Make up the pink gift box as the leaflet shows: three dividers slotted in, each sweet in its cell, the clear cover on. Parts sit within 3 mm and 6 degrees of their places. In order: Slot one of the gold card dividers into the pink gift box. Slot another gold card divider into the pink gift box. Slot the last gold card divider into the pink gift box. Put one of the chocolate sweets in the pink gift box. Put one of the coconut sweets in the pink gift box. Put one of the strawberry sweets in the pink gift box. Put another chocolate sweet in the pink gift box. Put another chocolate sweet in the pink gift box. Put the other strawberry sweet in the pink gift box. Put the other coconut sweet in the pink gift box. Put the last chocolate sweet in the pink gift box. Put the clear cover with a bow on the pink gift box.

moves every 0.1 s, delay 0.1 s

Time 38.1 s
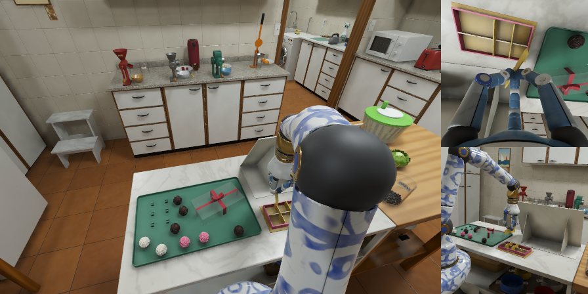C537 R551634366499600502401498510000t500491646i506504646m494504645e535539292

R550505496501485499500
R535518497500486499500
R518531499500488499500
R506530500500492499500
R501521500501495500500
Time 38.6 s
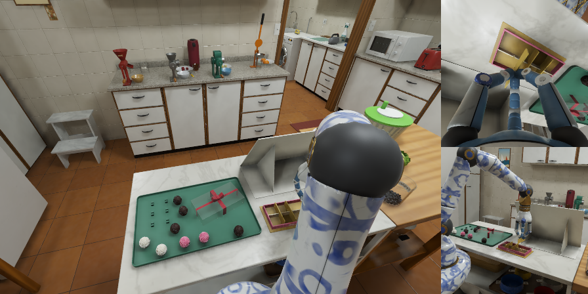C537 R573642364498600502401499483000t500491646i506504646m494504645e542542298

R499511500
Rt501512494i492491494m510489492
hold
hold
R499501499500501497500
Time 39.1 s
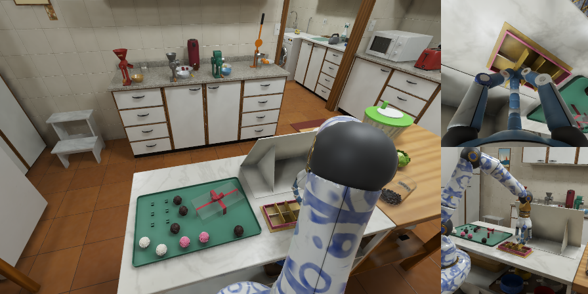C537 R573648364498600503402499479000t500491647i506504646m494504645e543543301

R499503499500502495500
R499504500500502496500
R500505500500501498500
R500507500
R499509500
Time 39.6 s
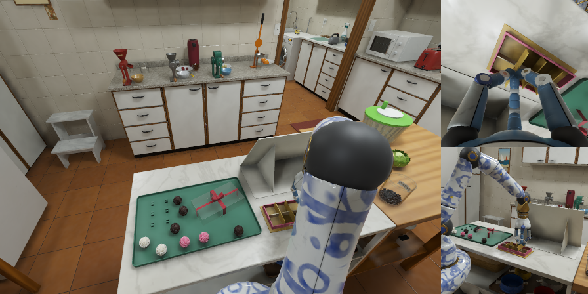C537 R573650364504600503402504481000t500491647i506504646m494504645e541543301

R499510500
R500509500
hold
hold
hold
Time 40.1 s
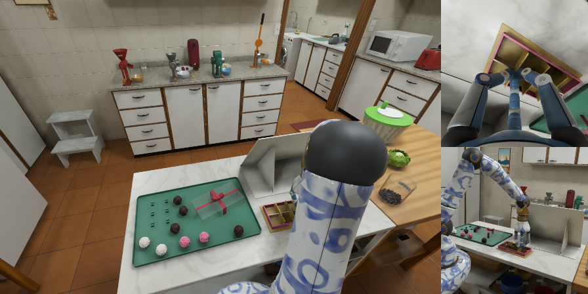C537 R573654364504600503402504481000t500491647i506504646m494504645e542544303

R500500500t500506497i496496497m505494496
Rt500501500i499500500m501500500
Rt500499500i501500500m499500500
Rt500499500i502501500m499501500
Rt500498499m498501499
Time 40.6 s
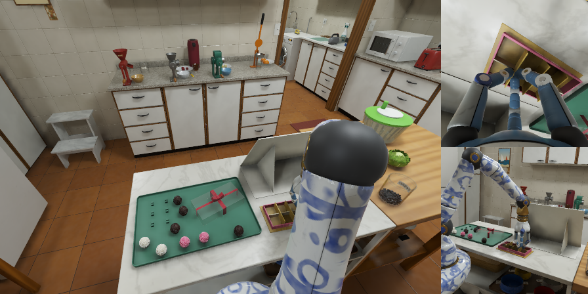C537 R573654364504600503402504481002t500489647i507504646m493505646e542544303

Rt500498499i503501500m498501499
Rt500497499i504502500m498501500
Rt500498500
Ri503502500
Ri501500500m499500500
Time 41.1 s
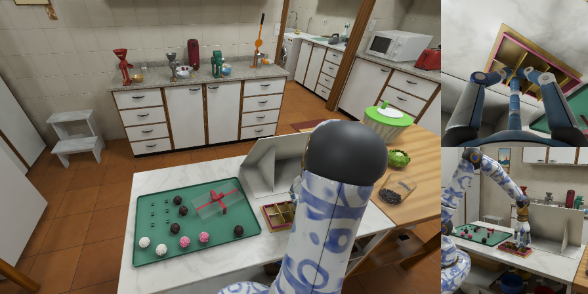C537 R573654364504600503402504481008t500486646i510506646m491506645e542544303

hold
hold
R500492500
R500483500500501500500
R499479499500506500500i501501501m499501501
R497480499500511500500m498501501
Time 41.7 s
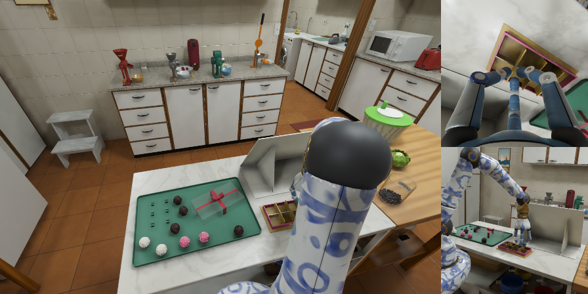C537 R573649364504600503402504483010t500485647i511506646m490506645e541543301

R491482497500514500500
R484486495500516501500
R479492494500517501500
R476497493499518501500
R476500493499517501500
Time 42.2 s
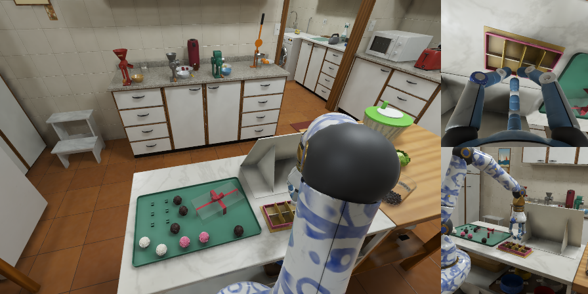C537 R565642362504600502401504512012t500485647i512507646m488507646e537540295

R476500493500517501500
R476500493500517501500
R476500493500517501500m499500500
R476500493500517501500
R476499493500517501500
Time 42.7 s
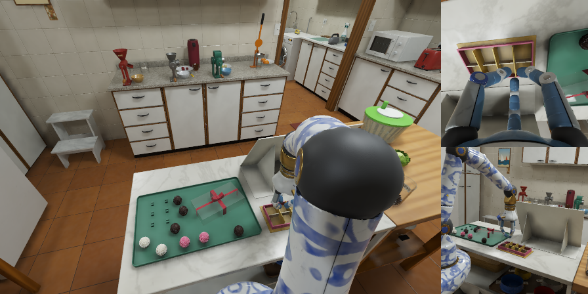C537 R552642357503600501410502544012t500485647i512507646m488507646e534538289

R476500493500518501500
R476500493500518501500
R476500493499517501500
R476500493500517501500
R476500493500517501500
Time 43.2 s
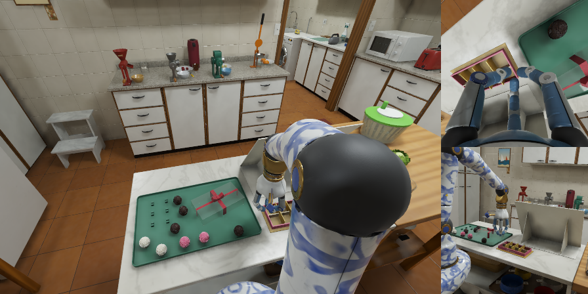C537 R538642353502600500430501572012t500485647i512507646m487507646e531537285

R476499492500517501500
R476500493500517501500
R476500493500517501500
R476502493500517501500
R478505493500517502500
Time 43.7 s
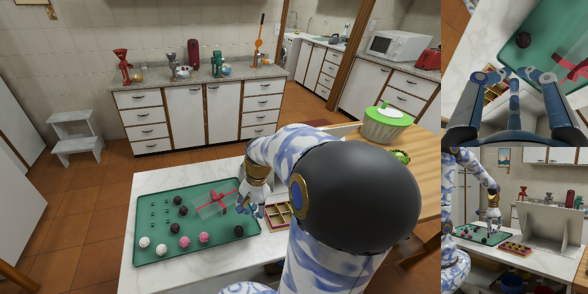C537 R525642349501600500457500590012t500485647i512507646m487507646e530536281

R482508495500515502500
R485509496500512501500
R488509497500508500500
R492509497500504500500
R496505498
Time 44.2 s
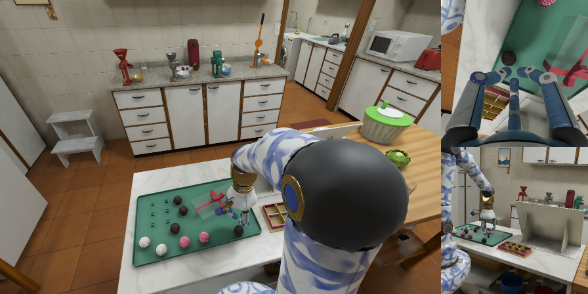C537 R516647347500600500479500598012t500485647i512507646m487507646e528536282

R499501500500500501500
hold
hold
Rt500496499i497498500m503498500
hold
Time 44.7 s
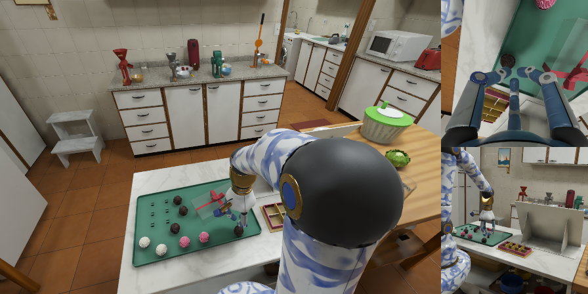C537 R515648346499600500479500598012t500485647i512507646m487507646e528536282

Rt500496499m503498500
Rt500495499m502499500
Rt500494500
Rt500493500
Rt500492501
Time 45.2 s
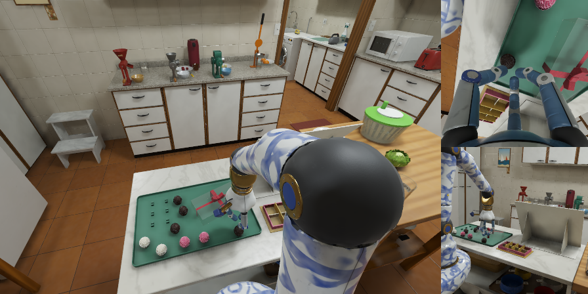C537 R515648346499600500479500598013t500477645i509505646m491505646e528536282

Rt500492501
Rt500492501
Rt500492500
Rt500492500
Rt500493500
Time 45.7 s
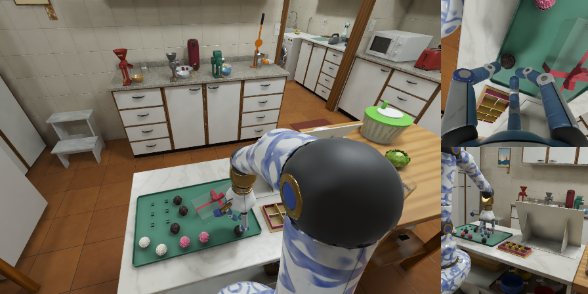C537 R515648346499600500479500598021t500464646i509505646m491505646e528536282

R500501500
R499507500
R498514500
R499515499
R500512499
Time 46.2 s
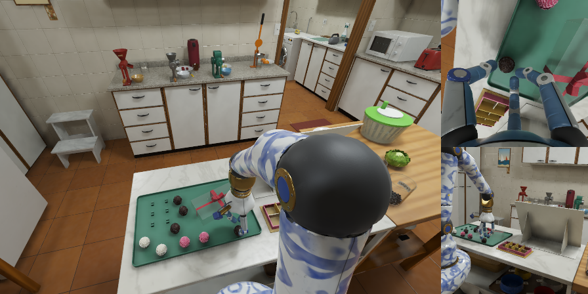C537 R515652346499600500479500598025t500459646i509505646m491505646e527537284

hold
R500501500
hold
hold
Rt500505500i496498500m504498500
hold
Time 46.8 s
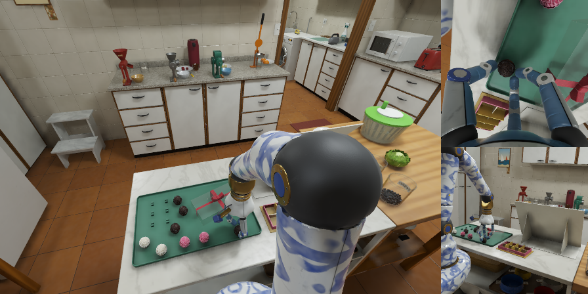C537 R515654346499600500479500598025t500459646i509505646m491505646e527537286

Rt500505500i496498500m504498500
Rt500505500i496498500m504498500
Rt500505500
Rt500501500i498499499m503499499
Rt500505498i491495494m510495494
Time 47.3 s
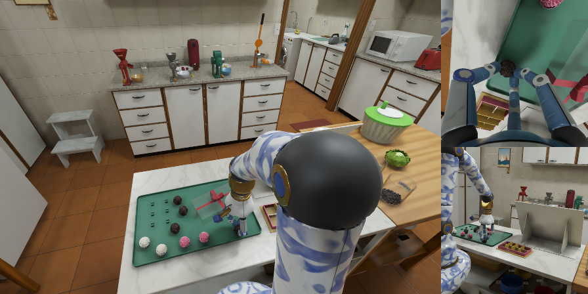C537 R515654346499600500479500598016t500466647i507503648m493503648e527537286

Rt500511496i484491488m517491488
Rt500516495i479489485m521489485
hold
hold
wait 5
R500496500
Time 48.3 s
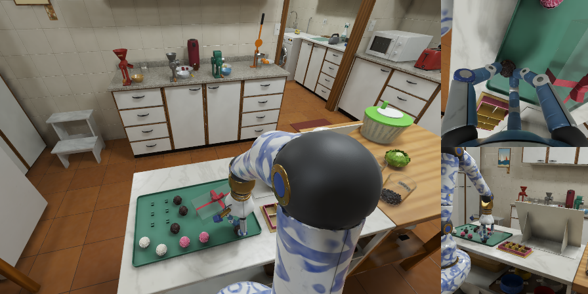C537 R515654346499600500479500598013t500467646i506502647m495502647e527537286

R500491500
R500486500
R502482501
R508476505
R516474510
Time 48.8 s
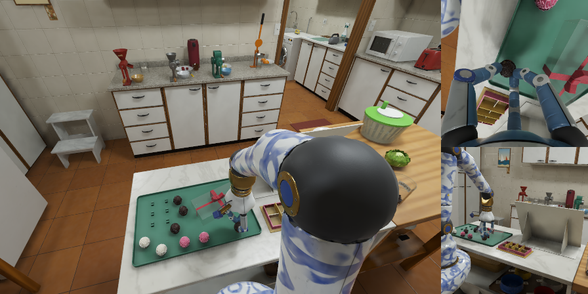C537 R515648346499600500479500598013t500467646i506502647m495502647e528536282

R528483518
R538494525
R542499528m520489485
R542501526
R537505523
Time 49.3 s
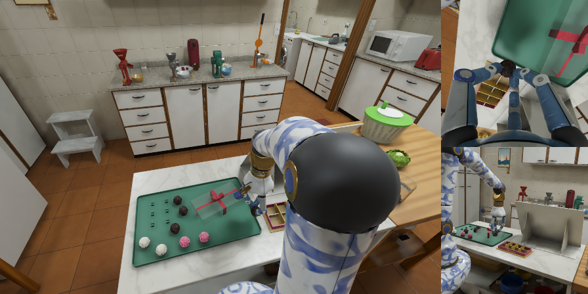C537 R531641357499600500479500598013t500467646i506502647m495502647e530537287

R531509520
R522511514
R513511508
R505506504
R501502501
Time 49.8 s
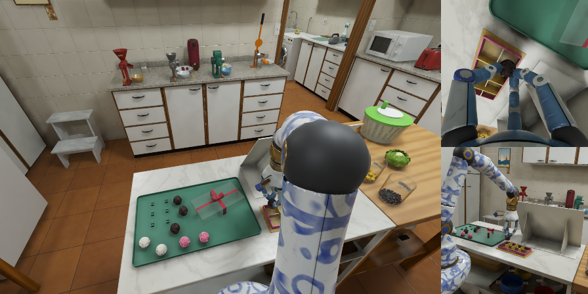C537 R546645367499600500479500598013t500467646i506502647m495502647e532541298

hold
hold
R499506499
R499512499
R500514500
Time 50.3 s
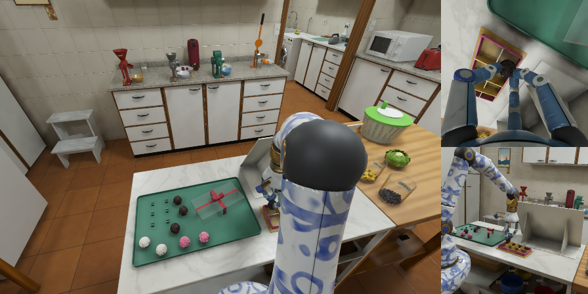C537 R546648367499600500479500598013t500467646i506502647m495502647e532541299

R500513500
R500511500
R500508500
hold
Re496501501
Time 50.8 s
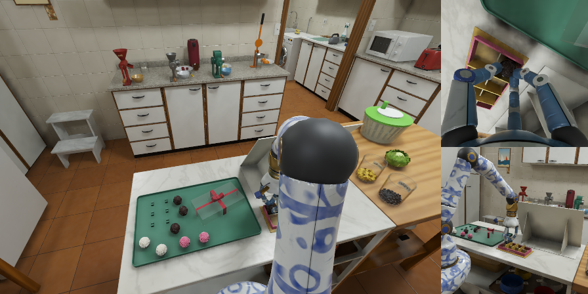C537 R546654367499600500479500598013t500467646i506502647m495502647e532543303

hold
hold
Rt500493500i497499497m503499497
R500500500t500490500i503503500m496503500
Rt500490500m497503500
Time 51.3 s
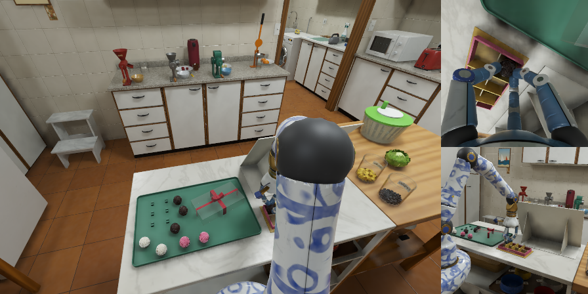C537 R546653367499600500479500598016t500464646i506501646m494502646e531543303

Rt500493500
Rt500499500
Rt500502500
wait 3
R500491500
R499481499
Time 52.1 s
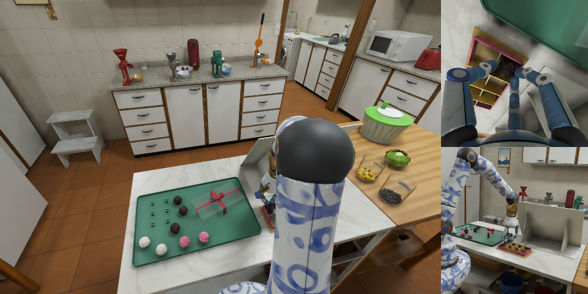C537 R546654367499600500479500598024t500459646i508505647m492505647e531543303

R491474496
R480473492
R466483487
R455494482
R451499481
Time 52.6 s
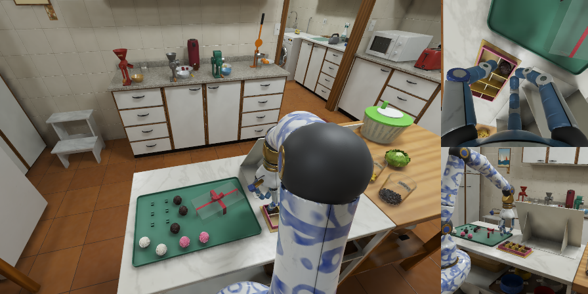C537 R537642363499600500479499598024t500459646i508505647m491505647e530539293

R451500481
R450500481
R450500481
R451500481
R451500481
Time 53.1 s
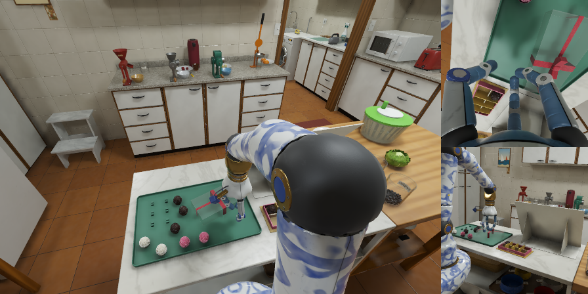C537 R510642352500600500479500598024t500459646i508505647m491505647e526537284

R450500481
R450500481
R451500481500500501500
R451500481
R450500481
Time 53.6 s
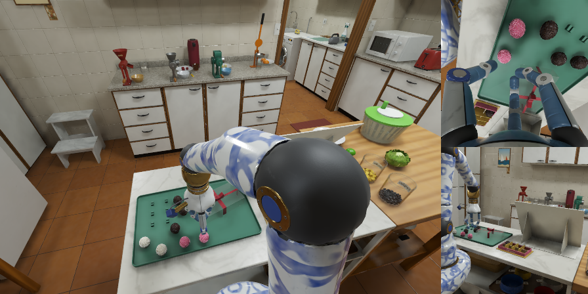C537 R483642341500600500479500598024t500459646i508505647m491505647e521537283

R451501482
R457506483
R464510486
R474512491
R485512494
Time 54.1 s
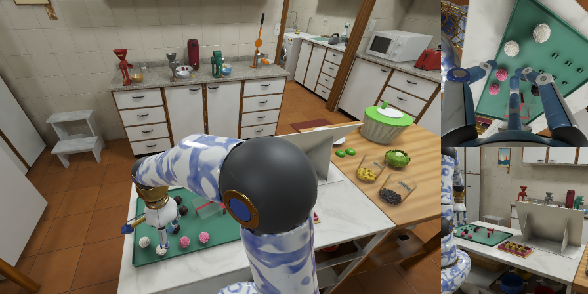C537 R458644331500600500479500598024t500459646i508505647m491505647e512540287

R494507497
hold
hold
R500500501
R500502501
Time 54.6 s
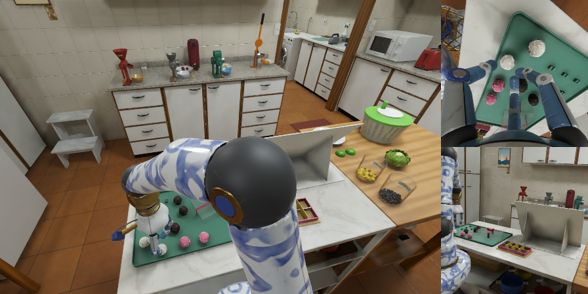C537 R454648329499600500479500598024t500459646i508505647m491505647e509541289

R500508500
R501513500
R501514500
R501512500
R500507500
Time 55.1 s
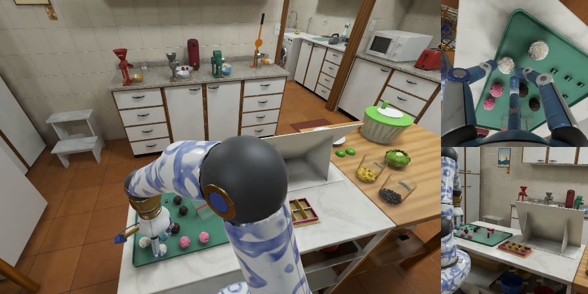C537 R454653330499600500479500598024t500459646i508505647m491505647e507542291

hold
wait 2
Rt500504501i495497500m505497500
hold
Rt500504500
Rt500505500
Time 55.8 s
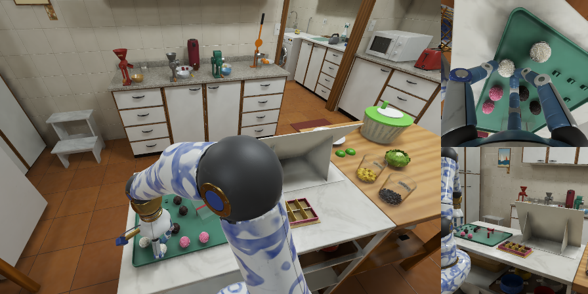C537 R454654330499600500479500598019t500461647i507503648m493503648e507542291

Rt500504499i494497497m506497497
Rt500509498i487493492m513493492
Rt500514495i480489486m520489486
Rt500516495i479489484m522489484
Rt500516495i478489484
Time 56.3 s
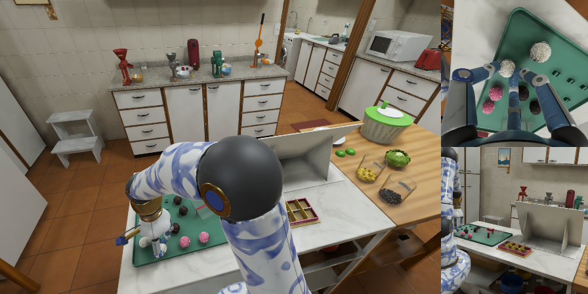C537 R454654330499600500479500598015t500465646i505502647m494501647e507542291

Rt500513496i481490487m519491487
R500499500t500510497i484492490m516493490
R500495500
R500491500
R500486500
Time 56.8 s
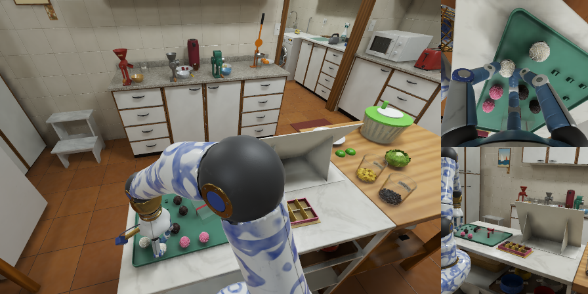C537 R454653330499600500479500598015t500465646i505502647m494501647e507542291

R502481500
R510475503
R520473507
R533482513t500511497i483491489m517492489
R544494517t500513496i481490487m519491487
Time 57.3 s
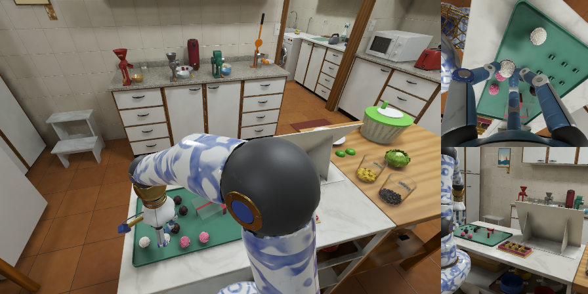C537 R460641332498600500479499598015t500465646i505502647m495501647e513539286

R549500518t500515496i479489486m521490486
R550500518i479489485m522489485
R550500519
R550500519t500515495
R549500519
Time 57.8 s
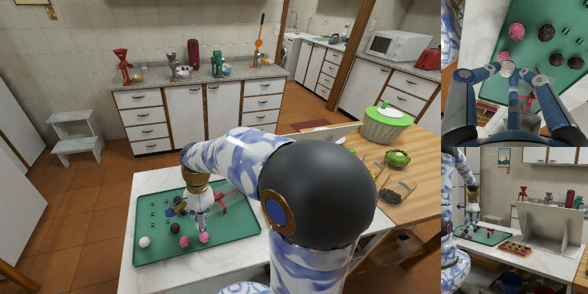C537 R487641342498600500479500598014t500465646i505502647m495501647e522537282

R549500518
R550500518
R550500519
R549500519
R549500519
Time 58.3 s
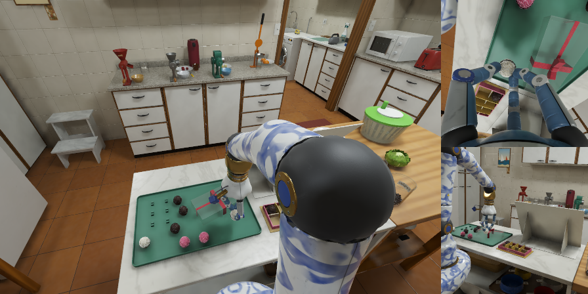C537 R515641353498600500479500598014t500466646i505502647m495501647e527537283

R549500519
R549500519
R549500519
R549501518
R543505516
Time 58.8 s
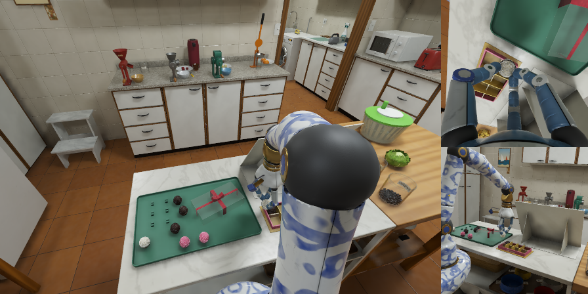C537 R542641364498600500479500598014t500466646i505502647m495501647e530539292

R535509514
R525511510
R515510506
R507506502t500513496i481491487m519491487
R502502501t500510497i484492489m516493489
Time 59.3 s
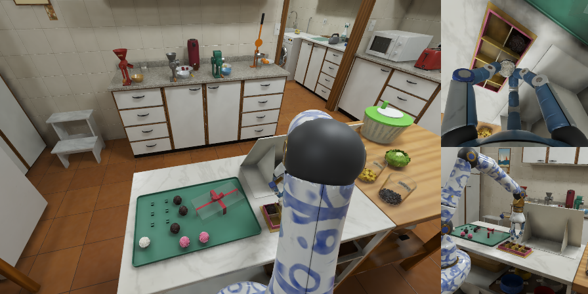C537 R557645369499600500479500598014t500465646i505502647m495501647e534543302

R500500500
hold
hold
hold
R500506500i484492490
R499512499
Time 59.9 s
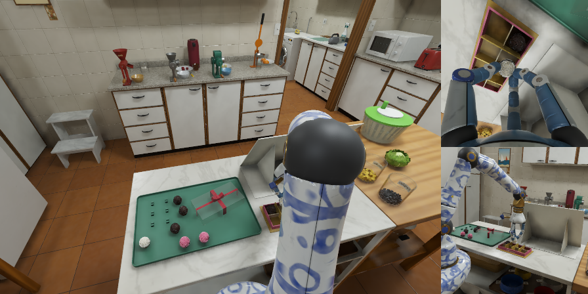C537 R557646369499600500479499598014t500465646i505502647m494501647e534543302

R499513499
R500512500
R500511500
R500508500
R500504500
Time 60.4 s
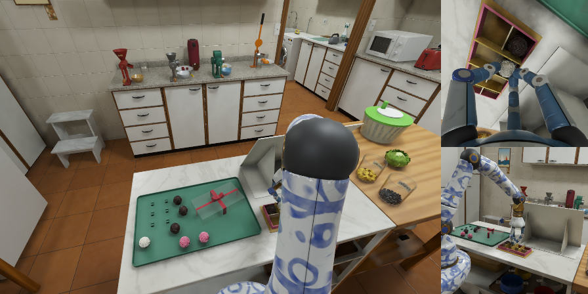C537 R557652369499600500479499598014t500465646i505502647m495501647e535544305

hold
hold
hold
Rt500493500i502502499m499503499
Rt500490500i504503500m497504500
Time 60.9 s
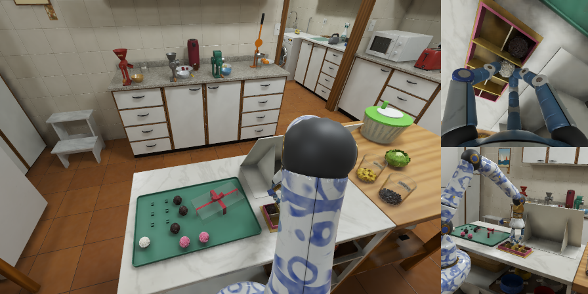C537 R557654369499600500479499598014t500465646i505502647m495501647e535545306

Rt500489500m497504500
Rt500496500i501502500
Rt500502500
hold
hold
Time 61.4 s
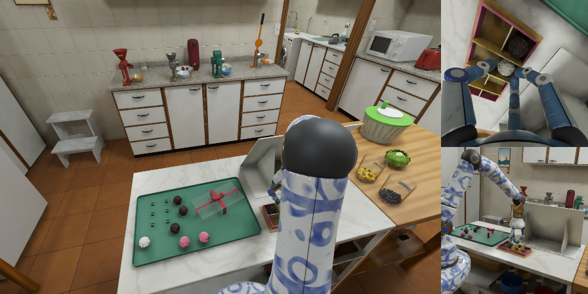C537 R557653369499600500479499598026t500456646i508505647m491505647e535544306

hold
hold
R500491500
R498481499
R490475495
R480473492
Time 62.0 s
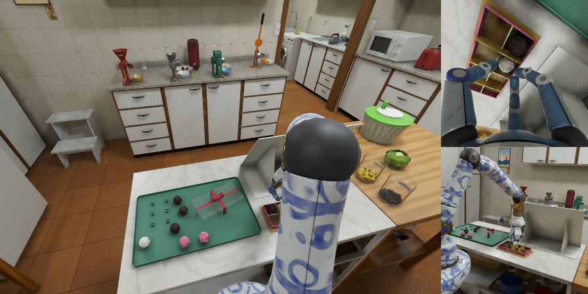C537 R556649369499600501479499598025t500458646i508505647m491505647e534543304

R467482486
R456494482
R451499480
R450500480
R451500480
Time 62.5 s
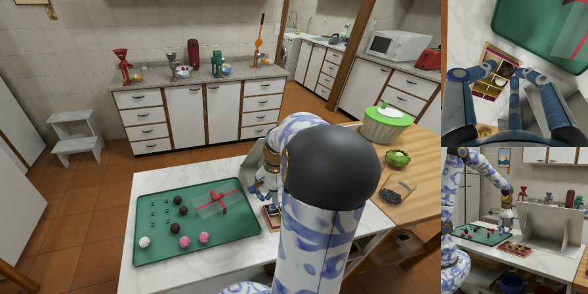C537 R537642361500600501479499598025t500458646i508505647m491505647e530538290

R451500480
R450500480
R450500480
R451500480
R452501481
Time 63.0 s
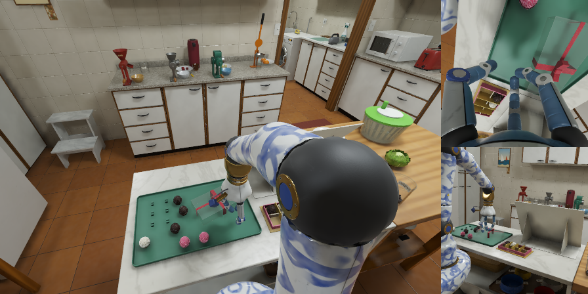C537 R509642349500600501479499598025t500458646i508505647m491505647e527536282

R456505483
R463510486
R475513490
R485513494
R493507498
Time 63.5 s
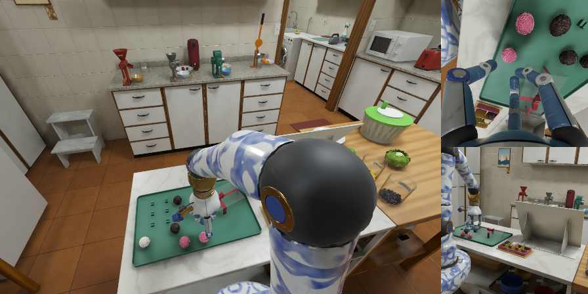C537 R488646341500600500479500598025t500458646i508505647m491505647e522537283

hold
hold
R501507499
R500515499
R500515500
